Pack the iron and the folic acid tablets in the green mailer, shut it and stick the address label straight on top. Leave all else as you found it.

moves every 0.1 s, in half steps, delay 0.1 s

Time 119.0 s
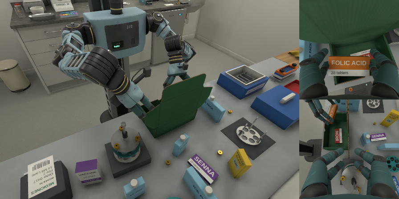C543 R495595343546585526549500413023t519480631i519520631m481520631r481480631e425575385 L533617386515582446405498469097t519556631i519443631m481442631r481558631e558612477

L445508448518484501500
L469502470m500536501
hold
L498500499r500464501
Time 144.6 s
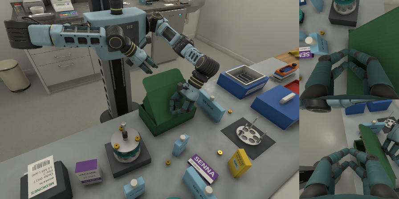C543 R506597410565572525536500407000t519494631i519507631m481506631r481493631e391554389 L529624366453584472448500586000t518506630i519493630m481491631r481504630e546593456

R541482512
Ri500496498m500496498
hold
hold
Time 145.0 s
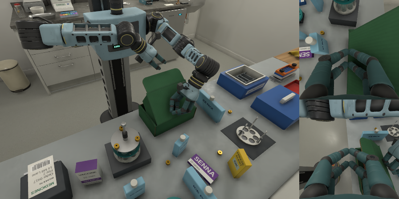C543 R513594412564571529541500409000t519494631i519507631m481506631r481493631e401554388 L529624366453584472448500586000t518506630i519493630m481491631r481504630e546593456

hold
hold
Rm500496498
R500500500t500502499r500504498
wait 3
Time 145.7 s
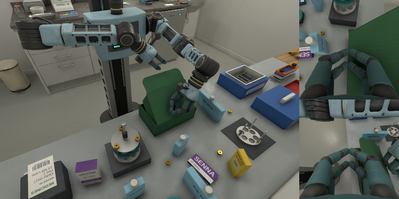C543 R513594411564571529541500409000t519494631i519507631m481506631r481493631e401554388 L529624366453584472448500586000t518506630i519493630m481491631r481504630e546593456

hold
R504500489500498500500
R507504479r500503498
R506518481500496500500t500502499
R502534492
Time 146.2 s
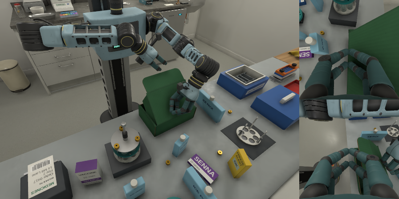C543 R514594409564571530542501409000t519494631i519507631m481506631r481493630e402555387 L529624366453584472448500586000t518506630i519493630m481491631r481504630e546593456

R497546505m500497498e502510497
R495552509r500504499e499508497
R497556505i500497498e505512496
R500556500e507522492 Lm500504499
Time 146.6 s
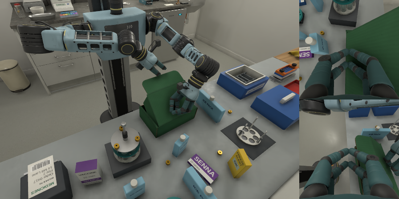C543 R513601409564571530543500410000t519493631i519506631m481503629r481491631e402557387 L529624366453584472448500586000t518506630i519493630m481491631r481503629e546593456

R504556493r500505498
R509556489500500500500m500501500 Lm500504498
R509556484 Lr500502501
R511554485m500503501r500506497 Lr500504502
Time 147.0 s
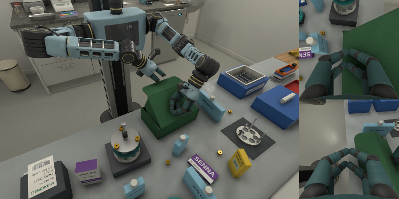C543 R514610409564571530543500410000t519494631i519507630m481500628r481489632e403560386 L529624366453584472448500586000t518506630i519493630m481488632r481499627e546592456

R506552490
R504546493m500503501
R501532498r500505498
Lm500505498
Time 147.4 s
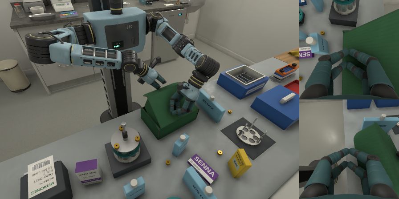C543 R515619407564571530543500410000t519494631i519507630m481502628r481490631e405564384 L529624366453584472448500586000t518506630i519493630m481488631r481500627e546593456

hold
hold
hold
R501504494500496500500
R501508487500492500500 L498502503r500504501
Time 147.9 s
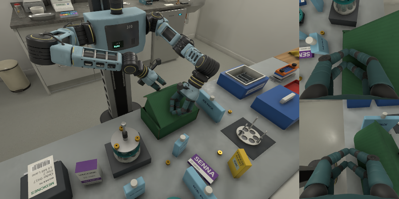C543 R515620407564571530543500410000t519494631i519507630m481503628r481490631e405565384 L529624366453584472448500586000t518506630i519493630m481488631r481500628e546593456

R505512480
R509514475 L498502503
R514512476
R516508477
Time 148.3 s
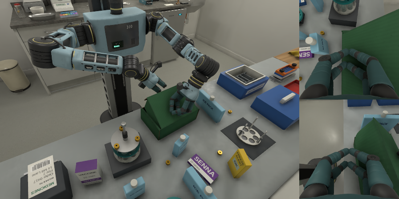C543 R516622404563571532546500411000t519494631i519507630m481503629r481490631e406568384 L529624366453584471448500586000t518506630i519493630m481488631r481500626e546593456

R510512487 L497504505m500504498
R501518498 L496506507
R495524509 L495510509
R493528512m500501500 L495512509r500506503
